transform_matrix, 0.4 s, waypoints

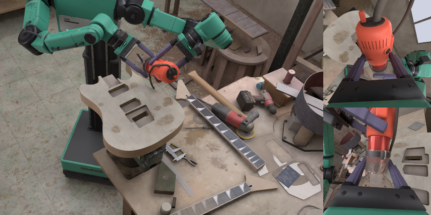R 354 319 409, 17 84 -52, 73 -46 -50, 61. L 405 353 455, 41 -65 -64, 3 -70 72, 64. Camera 1297 420 1263, -66 -3 -75, -15 98 10
right matrix: 0.657 0.735 0.170 0.354 0.294 -0.456 0.840 0.319 0.695 -0.502 -0.515 0.409; gripper: 0.061
left matrix: 0.911 0.026 0.411 0.405 0.311 -0.697 -0.646 0.353 0.270 0.716 -0.643 0.455; gripper: 0.064

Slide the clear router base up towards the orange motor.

right matrix: 0.658 0.733 0.171 0.368 0.292 -0.458 0.840 0.329 0.694 -0.503 -0.515 0.421; gripper: 0.051
left matrix: 0.911 0.029 0.412 0.402 0.314 -0.698 -0.643 0.352 0.269 0.715 -0.645 0.459; gripper: 0.054
